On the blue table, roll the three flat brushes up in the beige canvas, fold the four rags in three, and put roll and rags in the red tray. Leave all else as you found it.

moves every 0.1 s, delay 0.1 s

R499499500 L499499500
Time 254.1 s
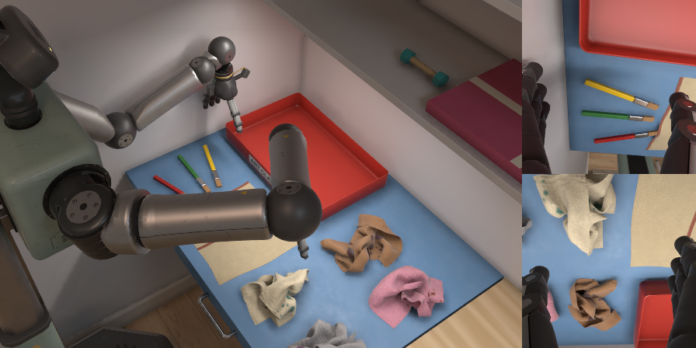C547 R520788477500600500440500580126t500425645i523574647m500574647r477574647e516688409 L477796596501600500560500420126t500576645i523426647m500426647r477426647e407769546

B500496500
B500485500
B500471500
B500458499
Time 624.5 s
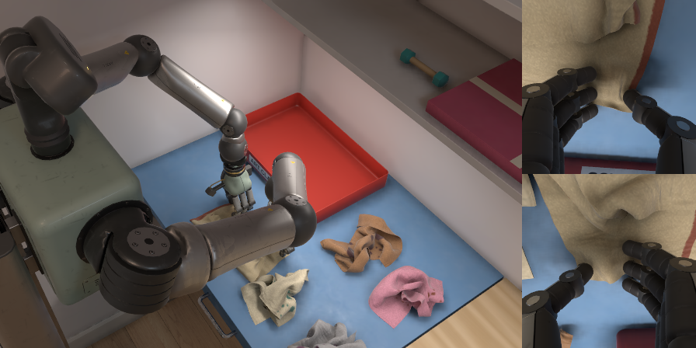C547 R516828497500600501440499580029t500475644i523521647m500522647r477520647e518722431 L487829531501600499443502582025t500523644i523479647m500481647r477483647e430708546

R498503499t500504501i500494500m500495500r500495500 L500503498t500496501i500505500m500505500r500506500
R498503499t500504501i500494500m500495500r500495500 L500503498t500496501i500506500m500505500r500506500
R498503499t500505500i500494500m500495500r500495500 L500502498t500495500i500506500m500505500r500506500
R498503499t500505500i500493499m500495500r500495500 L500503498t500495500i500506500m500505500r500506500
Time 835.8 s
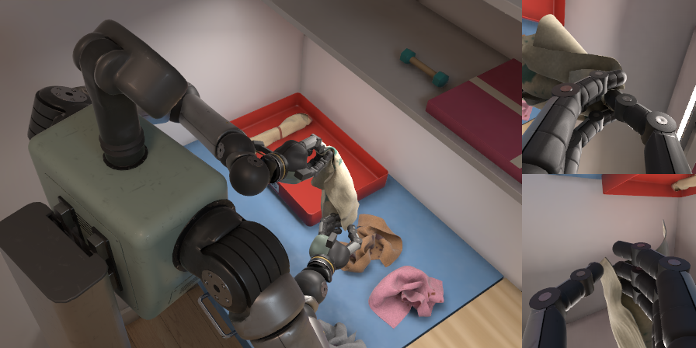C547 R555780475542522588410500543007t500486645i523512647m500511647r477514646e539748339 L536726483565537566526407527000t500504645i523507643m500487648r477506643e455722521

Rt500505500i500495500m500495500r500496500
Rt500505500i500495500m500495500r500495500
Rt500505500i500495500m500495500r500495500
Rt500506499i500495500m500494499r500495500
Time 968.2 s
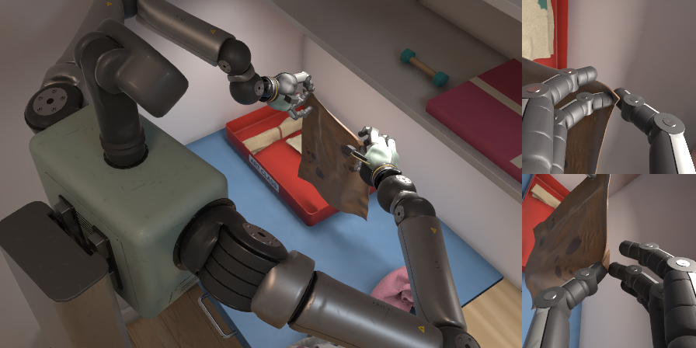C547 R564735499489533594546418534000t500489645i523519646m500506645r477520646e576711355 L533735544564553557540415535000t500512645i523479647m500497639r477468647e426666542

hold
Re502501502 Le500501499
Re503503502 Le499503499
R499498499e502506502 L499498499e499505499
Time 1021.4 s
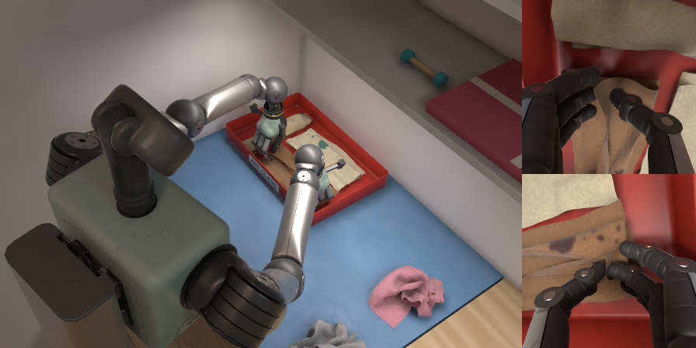C547 R544822542517592535547524415000t500488646i523519646m500506644r477520646e516777432 L513822584498600498578503562011t500510645i523482647m500481647r477480646e455742526

R497500496 L495487494e498503500
R497499497 L496487494
R498499497 L495487495
L495487495
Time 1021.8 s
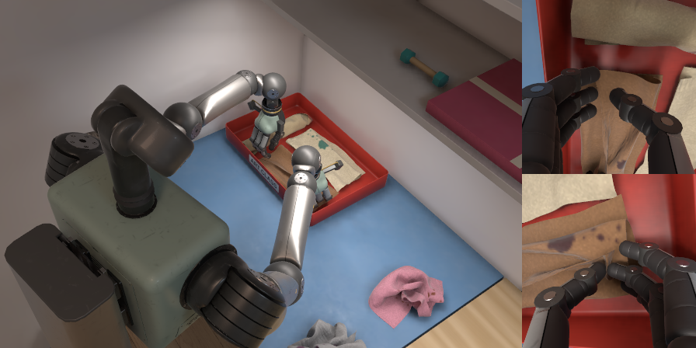C547 R543822541517592535547523415000t500488646i523519646m500506644r477520646e516778431 L511817583498600498578503562011t500510645i523482647m500481647r477480646e454744526

R499499498 L495487494
L496488494
L496490495
L497491496
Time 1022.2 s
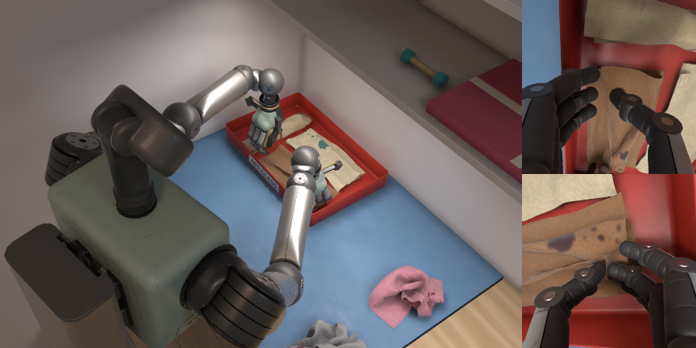C547 R542822541517592535547523415000t500488646i523519646m500506644r477520646e516778431 L509813582498600498578503562011t500510645i523482647m500481647r477480646e454744527

hold
hold
hold
hold
Rt500500499m500505500
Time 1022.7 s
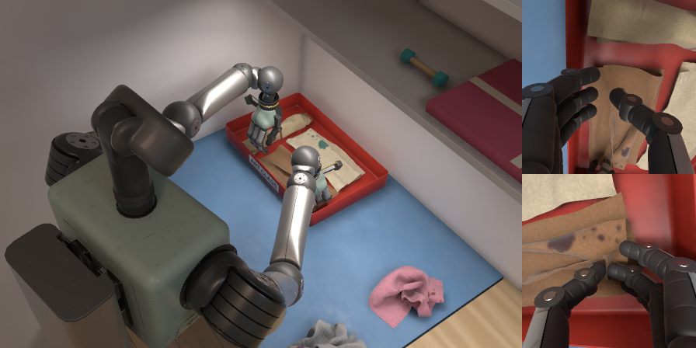C547 R542822541517592535547523415000t500488646i523519646m500506644r477520646e516778431 L509812582498600497578504562011t500510645i523482647m500481647r477480646e454743527

hold
Rm500506501
Rm500507501
Rm500507501
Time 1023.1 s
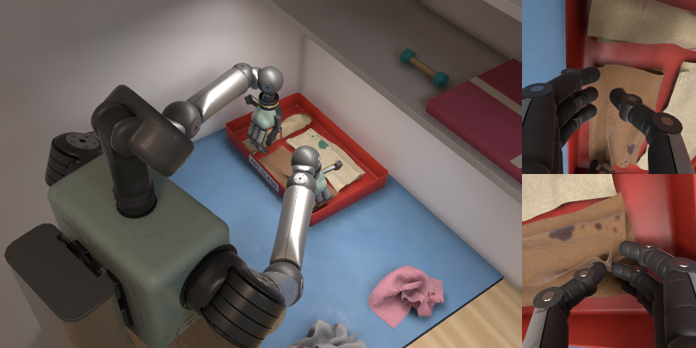C547 R542822541517592535547523415006t500488645i523519646m500512645r477520646e516778431 L509812582497600497578504562011t500510645i523482647m500481647r477480646e454743527

Rm500507501
Rm500507501
hold
hold
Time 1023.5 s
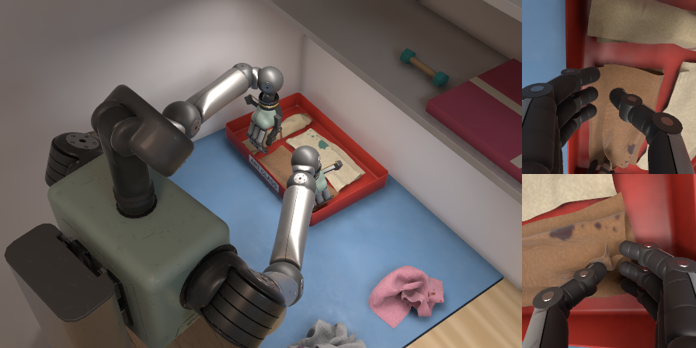C547 R542822541517592535547523415014t500488645i523519646m500520646r477520646e516778431 L509812582497600497578504562011t500510645i523482647m500481647r477480646e454743527

Le501505497
Le501514492
Le502519489
Le502519488
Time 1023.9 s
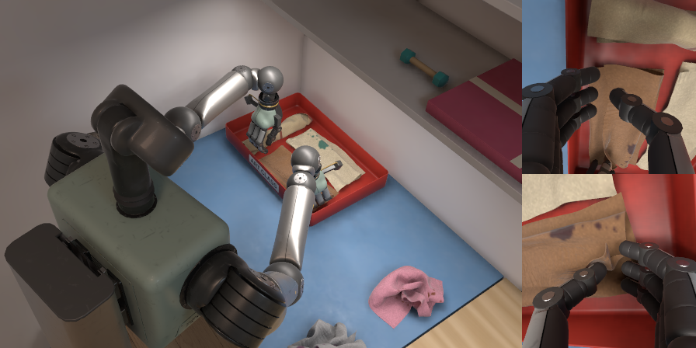C547 R542822541517592535547523415015t500488645i523519646m500521646r477520646e516778431 L509812582498600497578504562011t500510645i523482647m500481647r477480646e454749524

Le502514491
hold
hold
R498496497 L499494497501500499500
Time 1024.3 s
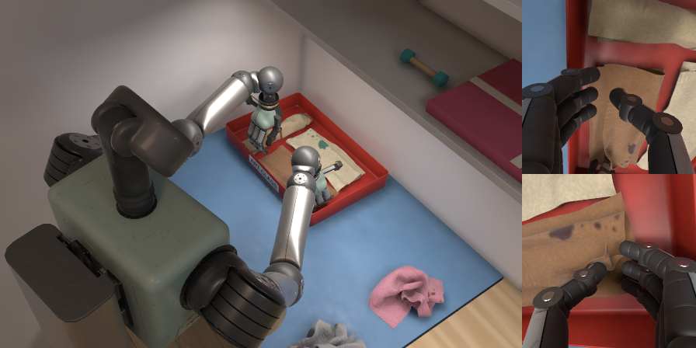C547 R542822541517592535547523415015t500488645i523519646m500521646r477520646e516778431 L509812582498600497578504562011t500510645i523482647m500481647r477480646e454753521

R497493496 L499489495502500498500
R497490494 L499484493504500496500
R498487492501500501500 L499481492505499495500
R499491494 L499486494503499497500
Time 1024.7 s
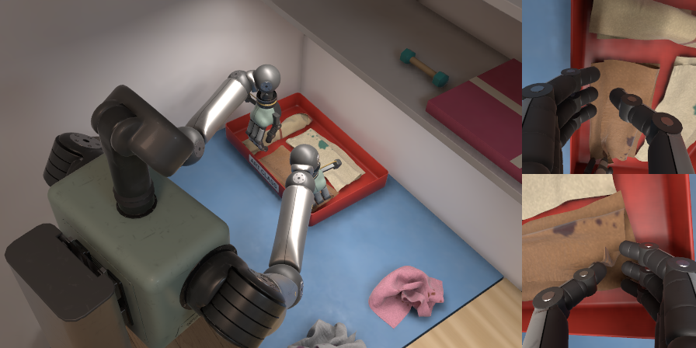C547 R541818539517592535547524415015t500488645i523519646m500521646r477520646e515779429 L509806580503600503578496563011t500510645i523482647m500481647r477480646e457758516

L500494497501500499500
hold
hold
hold
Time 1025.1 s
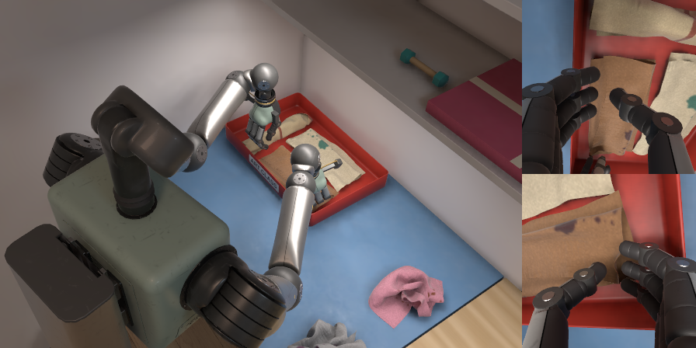C547 R541818539517592536547524415015t500488645i523519646m500521646r477520646e515779429 L509806580504600503578495563011t500510645i523482647m500481647r477480646e457758515

hold
R500498498 L499497497
R500494498e500493502 L499493498e498493503
R500486499e500485502 L500486498e498485504
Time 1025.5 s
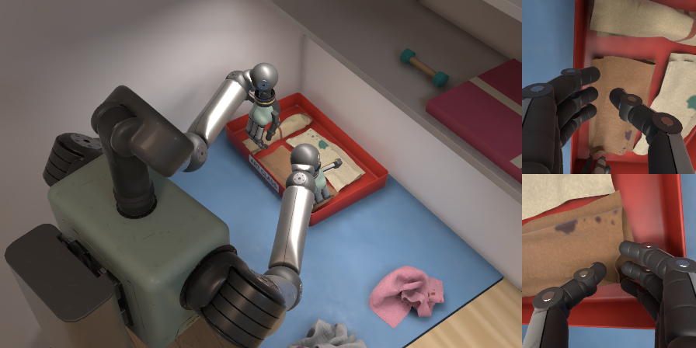C547 R541817538517592535547524415015t500488645i523519646m500521646r477520646e515779429 L509804580504600503578495563011t500510645i523482647m500481647r477480646e458758515

R500479499e501479502 L500478498e499478503
R500474498e501477503 L499473497e501476502
R500474498e500477503 L499473497e500476502
R500477499e500477503 L499476498e499477503
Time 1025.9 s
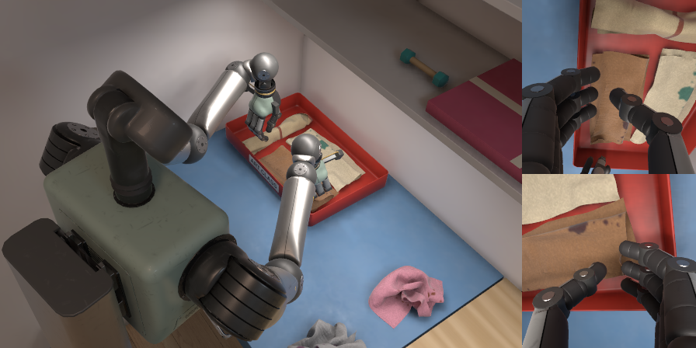C547 R541806539517592536547525415015t500488645i523519646m500521646r477520646e515770429 L509794580504600503578495563011t500510645i523482647m500481647r477480646e458749514

R500479499e501478502 L500478498e498477504
R500480499e501478502 L500479498e498478504
R500479498e500478502 L499479498e498478503
R500479498e500478502 L499478498e497478503
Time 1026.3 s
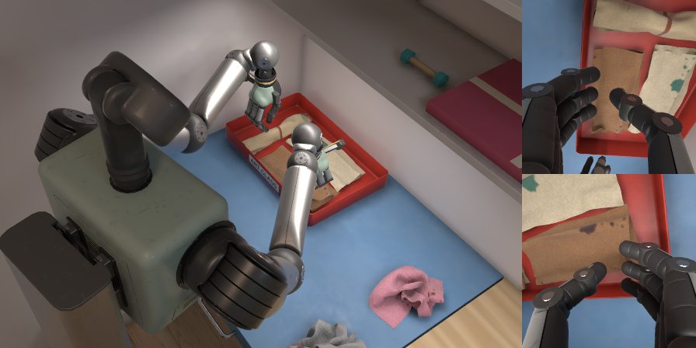C547 R541798539517592536547524415015t500488645i523519646m500521646r477520646e515761429 L509786580504600503578495563011t500510645i523482647m500481647r477480646e458740514

R499482498e500478501 L499481498e496478504
R500488498e501481501 L499487497e495482505
hold
hold
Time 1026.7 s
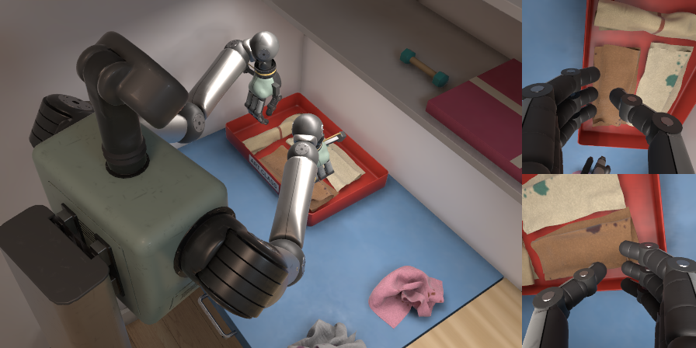C547 R541793539517592536546524415015t500488645i523519646m500521646r477520646e515754429 L509780580504600503578495563011t500510645i523482647m500481647r477480646e457733515

hold
hold
hold
R499495491501499499500t500491500i500499500m500497500r500499500 L500497495502501497500t500508500i500502500m500503500r500504500
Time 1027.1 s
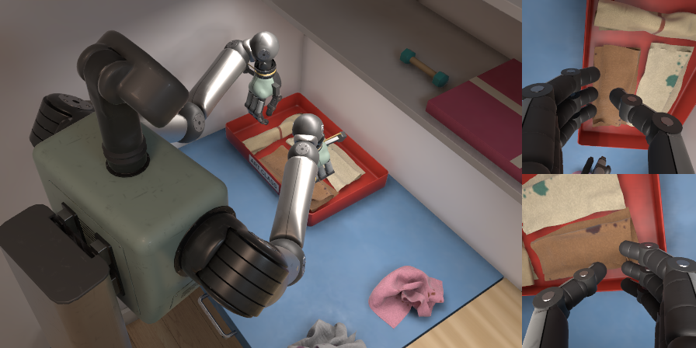C547 R541793539517592536546524415015t500488645i523519646m500521646r477520646e515755429 L509781580504600503578495563011t500510645i523482647m500481647r477480646e457733515

R500491482501498497500t500488500i500503500m500501500r500502500 L500496493504501494500t500512500i500498500m500499500r500500501e500515486
R502487473501497496500t500486500i500506500m500505500r500506500 L500496490507501491500t500514500i500494500m500495500r500496500e500524477
R503485466502496495500t500487500i500510500m500509500r500510500 L500495487509502489500t500514500i500491500m500491500r500491500e498528472
R504486463502495494500t500487500i500511500m500511500r500511500 L500496486509503488500t500513500i500489500m500489500r500489500e494527472
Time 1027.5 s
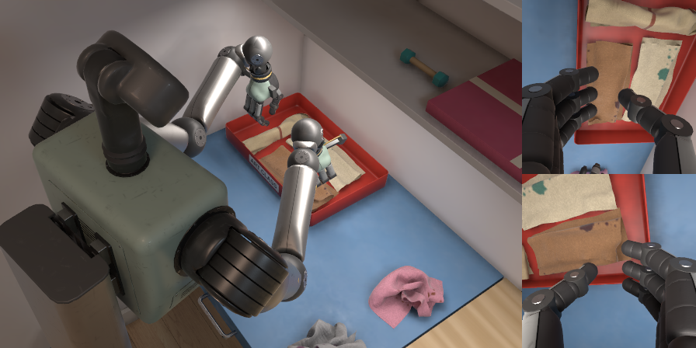C547 R542788529520590538552524418032t500475645i523525646m500525646r477524646e516761419 L509780577516598513577479560028t500523645i523477647m500477647r477477647e458743504

R504488463501495494500t500487500i500511500m500511500r500512500 L500496487509502488500t500513500i500489500m500489500r500489500e490525475
R505490464500497495500t500487500i500511500m500511500r500511500 L500497488508502489500t500512500i500488500m500489500r500489500e490521479
R507491464500499496500t500488500i500512500m500512500r500512500 L501497489506503491500t500510500m500491500r500491500e491517483
R508492462500500496500t500488500i500512500m500512500r500512500 L503498488505503491500t500506500
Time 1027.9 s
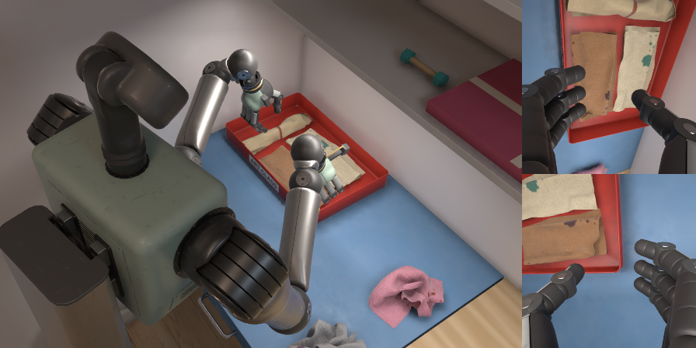C547 R545783513525588541557521421059t500461645i523538646m500538646r477538647e518767405 L510778572532592523574460554054t500536645i523464647m500465647r477465647e456753493

R508492461499500495500t500488500i500512500m500512500r500512500 L504498488505503492500
R508493461499500495500t500488500i500511500m500511500r500511500 L503498488506503492500m500499500
R509493462499500496500 L503497488506503491500
R510495462499500496500 L502499488505503491500
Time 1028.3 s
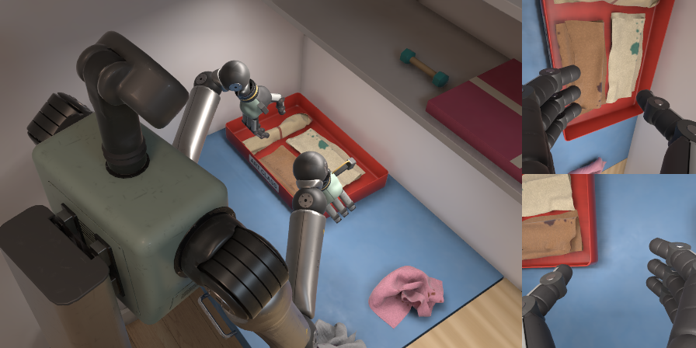C547 R549781496531586540559516421085t500448645i523551647m500551647r477551647e520770391 L512778568545585529571447546059t500539645i523463647m500462647r477462647e450759487

R510496462499500495500 L502499489505503492500
R510498463499500495500 L502499489504502492500e475514493
R510499463498500496500 L502499488504503493500e479512491
R511500462498500496500 L502500487503503494500
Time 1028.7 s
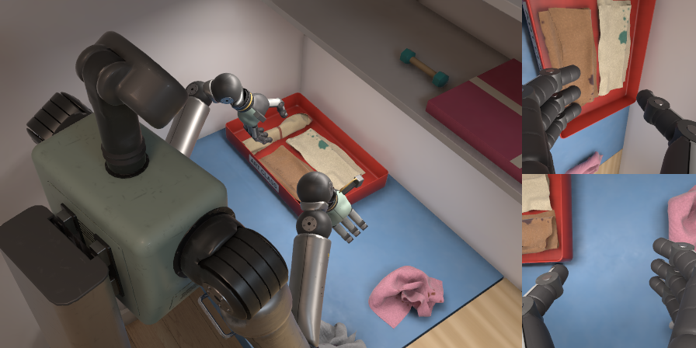C547 R555780480537584539560511421088t500446645i523552646m500552647r477553647e521771376 L514777563555577533566436539059t500539645i523463647m500462647r477462647e441765483

R511500463498501496500 L501500487503503494500
R511501464498501496500 L500499488503503494500
R512502464498500496500e490498471 L500500488503503494500
R512502463497500496500 L500500488503502494500e477508492
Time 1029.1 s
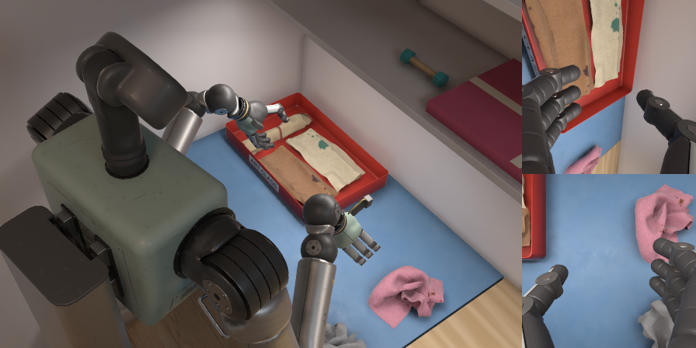C547 R560781464542583537560505420089t500446645i523552646m500553647r477553647e519770362 L515778558563570534562429534059t500539645i523463647m500462647r477462647e433769478

R511503464498500496500 L499500488503502494500e475507495
R510503471498500497500 L499499490503502495500e478505498
R507502479498500498500 L499499492502502496500e484503499
R504501490499501498500 Le492501500
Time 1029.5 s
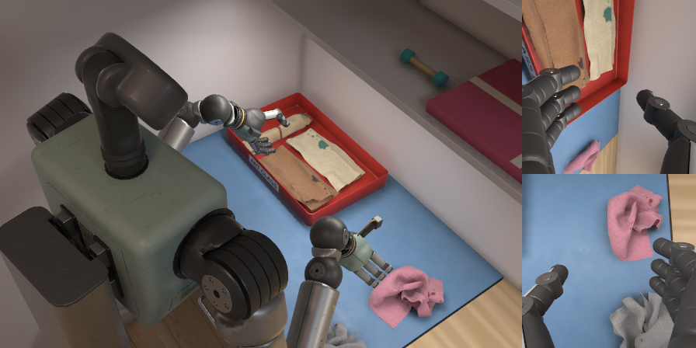C547 R565782452545582535560501420089t500446645i523552646m500553647r477553647e513769352 L515777553568564535558423529059t500539645i523463647m500462647r477462647e424771476

R501500497 L500500499
R500500499500500500500
hold
hold
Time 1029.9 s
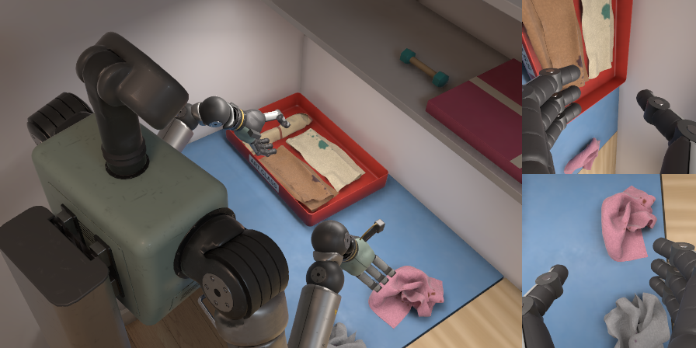C547 R566783451546582534560500420089t500446645i523553646m500553647r477553647e514768350 L515778553569564534557423529059t500539645i523463647m500462647r477462647e423771476

hold
R499499500
L499499500
L499500502
